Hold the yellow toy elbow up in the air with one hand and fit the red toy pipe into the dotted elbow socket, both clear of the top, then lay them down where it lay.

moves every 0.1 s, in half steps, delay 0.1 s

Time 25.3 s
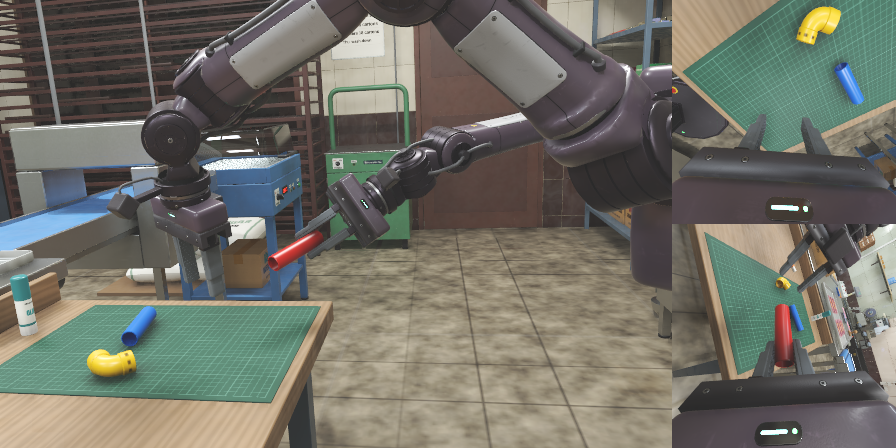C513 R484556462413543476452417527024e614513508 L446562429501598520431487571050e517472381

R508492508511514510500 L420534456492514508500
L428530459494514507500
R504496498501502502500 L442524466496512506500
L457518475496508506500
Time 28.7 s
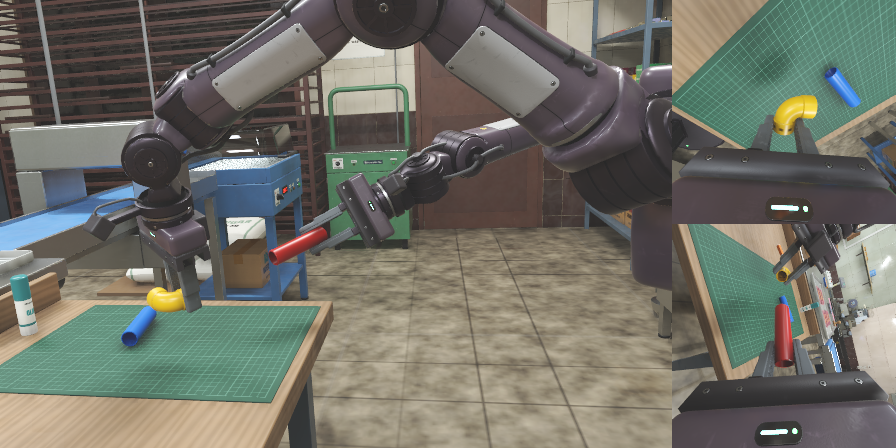C513 R485555463410539483458413526024e615512508 L449564434502596527436480575029e517473378

L584478553513496494500
L575482548509498496500
L562484543506498498500
L547488534
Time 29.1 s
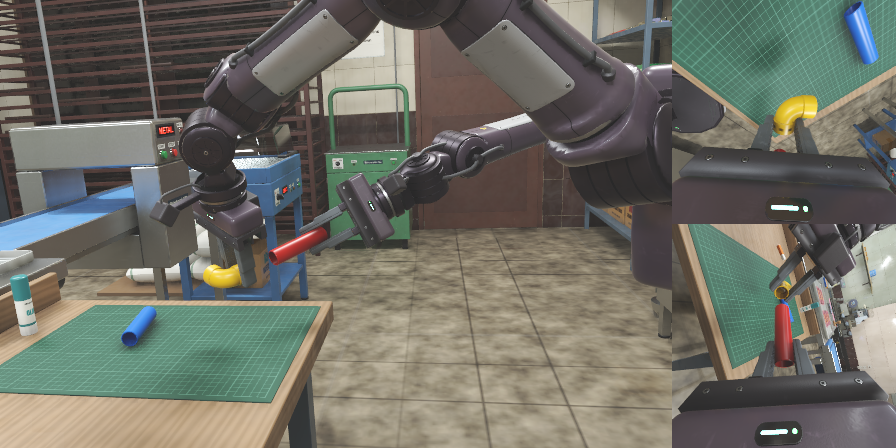C513 R485555463410539483458413526024e615512508 L465561445504594534434477571029e520471371

L534490524
L518494512
hold
L504498498
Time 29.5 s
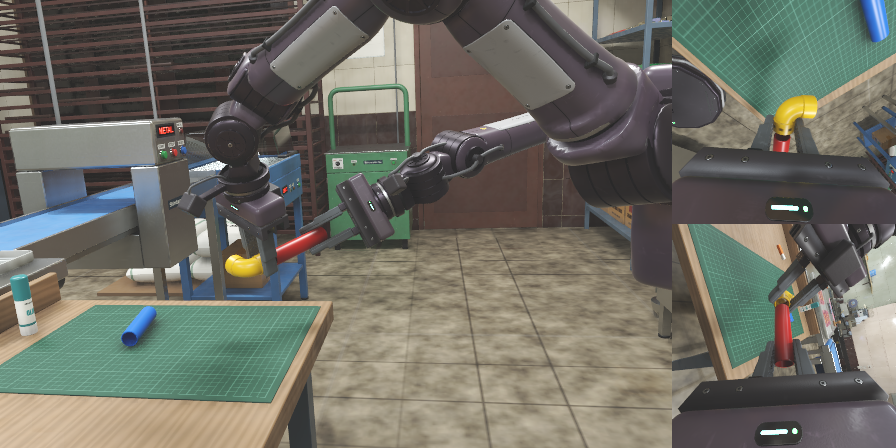C513 R485555464410539483458413526024e615512508 L469560449504594534434477571029e521471370

hold
hold
R497498497498498501500
R491500493
